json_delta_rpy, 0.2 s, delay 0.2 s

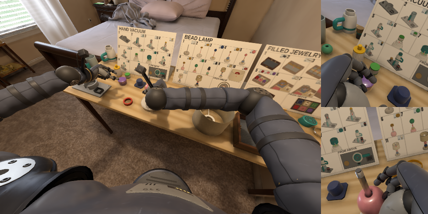R 520 131 134, 42 61 -67, 82 -57 0, 43, tips 15 7 125, 15 87 126, 6 44 73, -10 41 64, -21 39 57. L 579 342 143, 43 -63 -64, -82 -57 0, 26, tips 15 -18 124, 15 -75 125, 7 -43 74, -10 -40 66, -21 -39 60. Base. Camera 124 12 507, 60 10 -79, 16 -99 0

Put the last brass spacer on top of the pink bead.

{"right": {"position": {"x": -4.2, "y": -6.4, "z": 5.6}}, "left": {"position": {"x": 3.7, "y": -12.1, "z": -3.3}, "rotation": {"roll": 0.5, "pitch": 0.1, "yaw": -2.7}, "grip": 0.28, "thumb": {"thumb_x": -0.1, "thumb_y": 0.9, "thumb_z": 0.0}, "index": {"index_x": 0.0, "index_y": -1.0, "index_z": 0.0}}}
